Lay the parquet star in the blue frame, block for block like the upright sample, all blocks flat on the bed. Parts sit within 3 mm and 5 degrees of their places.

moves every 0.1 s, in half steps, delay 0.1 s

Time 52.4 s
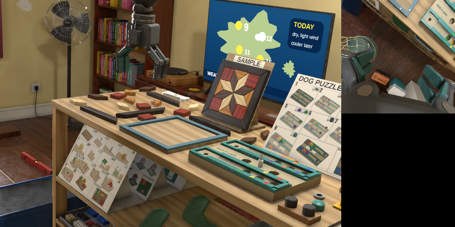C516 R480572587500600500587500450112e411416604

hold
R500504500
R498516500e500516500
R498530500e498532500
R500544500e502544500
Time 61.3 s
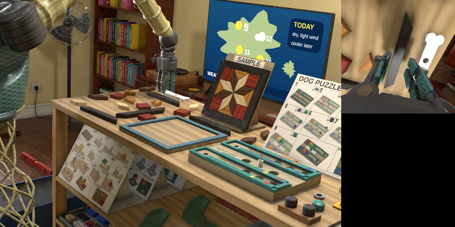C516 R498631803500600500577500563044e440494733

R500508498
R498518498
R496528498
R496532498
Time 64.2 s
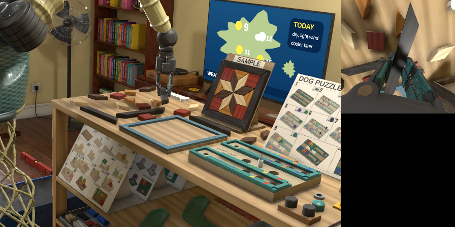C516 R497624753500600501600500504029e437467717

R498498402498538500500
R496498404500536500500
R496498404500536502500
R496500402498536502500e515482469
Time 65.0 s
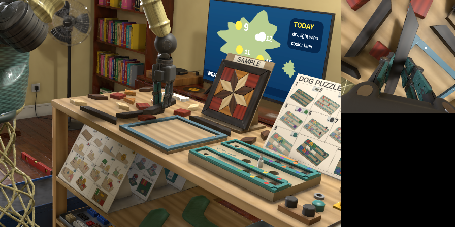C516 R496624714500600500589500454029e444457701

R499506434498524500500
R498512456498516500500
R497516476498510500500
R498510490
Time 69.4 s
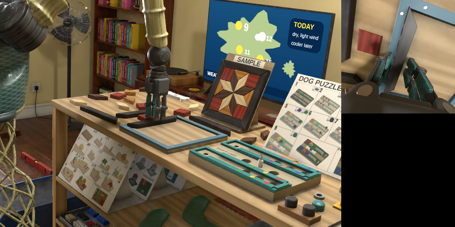C516 R490633700500600500564500423040e463459682

R498500500500500500504e517500477
R490488504500508500500e501490484
R476468509500520500500e472472495
R459464516500528500500e456468510
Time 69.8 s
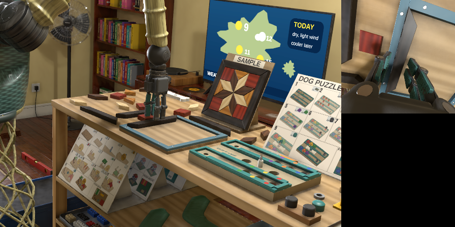C516 R489631700500600500560500420044e465458678

R451478520500534500500e455478526
R451492520500536500500e461488534
R453498520500536500500e463492537
R451500520500536500500e465494535
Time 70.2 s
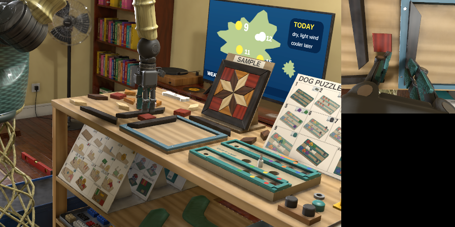C516 R480627704500600500541500409044e455453683

R447500520500538500500
R449498520500538500500
R451498520500536502500
R451500520502536502500
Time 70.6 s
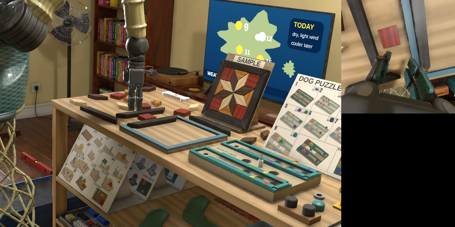C516 R468627709500600500511500401044e447452691

R453500520502538500500
R451500520500538500500
R449500520500536500500
R449500520500536500500
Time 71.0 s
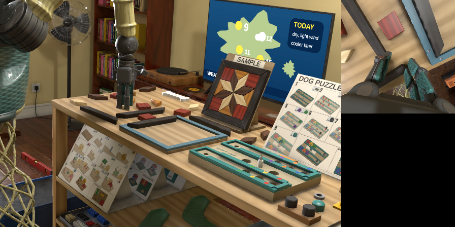C516 R457627713500600500482500402044e439451697

R451500520500536502500
R451500520502538502500
R451500520502538500500
R451500518500536500500
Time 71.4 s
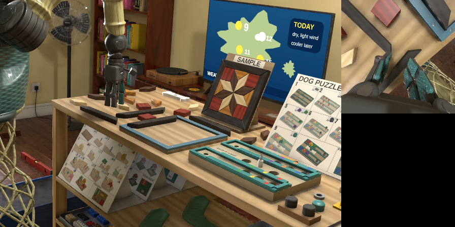C516 R448627717500600500459500409044e430451703

R453500518500534500500
R459504516500530500500
R463510515502526502500
R474516511502520502500
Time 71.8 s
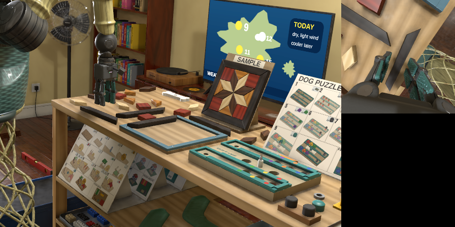C516 R437628721501600500435500424044e421451708

R486520507500512500500
R492516504500506500500
hold
hold
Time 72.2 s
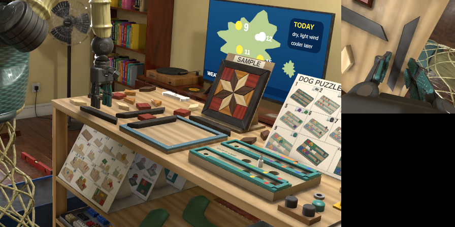C516 R434631723500600500429500430044e421454711

hold
R500500500
R500502500
R500510500
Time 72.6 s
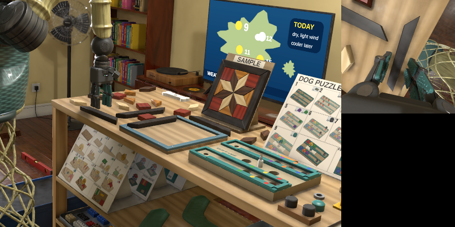C516 R434631722500600500429500430044e422454711

R498518498
R498526498
R498530498
R498526500
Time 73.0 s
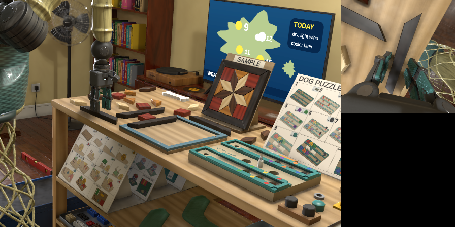C516 R434636722500600500429500430044e426457712

R498520500
hold
R500502500
R500500500500500500460
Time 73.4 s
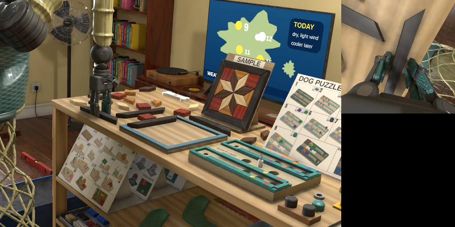C516 R434639722500600500429500430044e430461714

R500500500500500500460
R500500500500500500460
R500500500500500500471
hold
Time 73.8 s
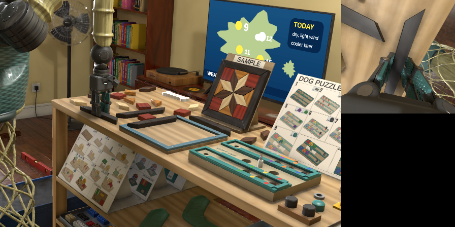C516 R434639722500600500429500430029e430461714

R500490500
R500476500
R508454492500496500500
R523434483500490500500
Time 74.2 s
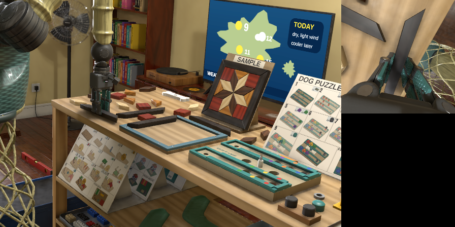C516 R434636722500600500429500429029e428459713

R545436468500480500500
R572452451498470500500
R586474441498464502500
R590492440498460500500
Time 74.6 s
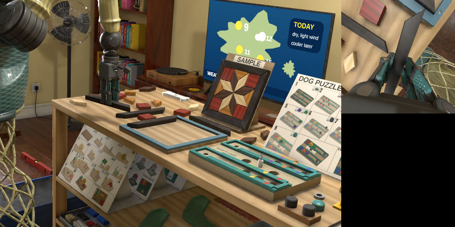C516 R446624714500600500443500418029e426448702

R592498440500460498500
R590500440500462498500
R591500438498462498500
R591500438498460498500
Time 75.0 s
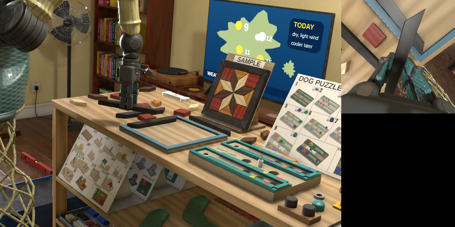C516 R463623702499600501466501406029e443448688

R590500440498460498500e563508434
R591500438498460498500e561510432
R593500438498460498500e555512434
R591500438498462500500e551512432
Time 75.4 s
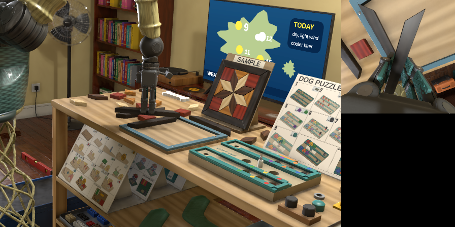C516 R485623687499600500499500400029e457449673

R590500440498462498500
R592500440500460498500
R590502442500462498500
R586504443500464498500
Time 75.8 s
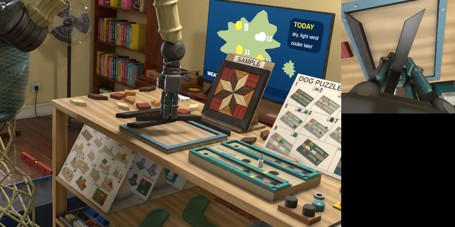C516 R505623674499600501528501404029e468452656

R574508451498468498500
R564516458498472498500
R543522472498480498500
R523526485500490500500
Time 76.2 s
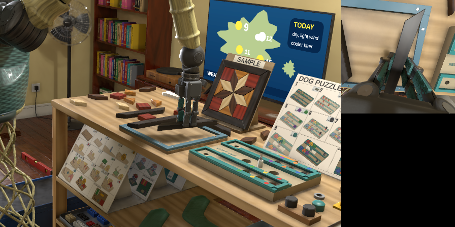C516 R520626664500600500549500413029e477457641

R508518494
hold
R498500502
hold
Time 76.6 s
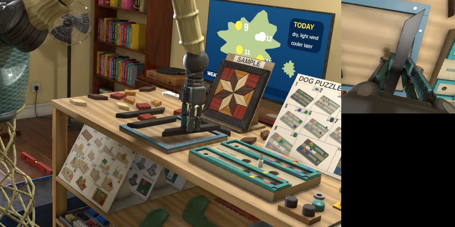C516 R523630662499600500551501414029e481461639

hold
hold
R498508500
R498518500
